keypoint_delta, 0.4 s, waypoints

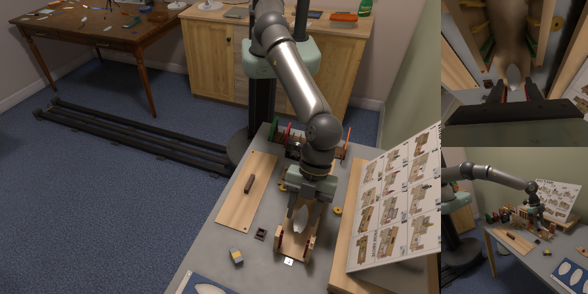R 164 613 397, -15 93 -33, 90 -1 -43, 47. Base. Camera 671, -4 68 73, 100 6 0

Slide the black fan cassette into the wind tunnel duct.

R495450513521511517506497494 B500500500
